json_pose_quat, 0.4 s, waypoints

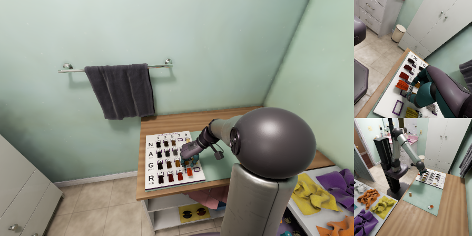R 404 64 67, 0 0 -100, -6 100 0, 8, tips 15 30 124, 15 63 125, 6 45 63, -10 43 56, -22 42 51. Base. Camera 28 147 639, 79 -6 -61, -7 -100 0
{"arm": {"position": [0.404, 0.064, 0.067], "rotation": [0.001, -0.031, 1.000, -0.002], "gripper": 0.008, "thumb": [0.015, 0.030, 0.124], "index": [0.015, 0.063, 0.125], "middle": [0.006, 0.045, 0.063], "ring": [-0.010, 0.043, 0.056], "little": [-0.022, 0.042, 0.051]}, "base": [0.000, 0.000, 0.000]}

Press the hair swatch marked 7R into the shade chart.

{"arm": {"position": [0.404, 0.066, 0.055], "rotation": [0.000, -0.038, 0.999, -0.002], "gripper": 0.000, "thumb": [0.016, 0.046, 0.119], "index": [0.017, 0.048, 0.120], "middle": [0.006, 0.044, 0.063], "ring": [-0.011, 0.044, 0.055]}}
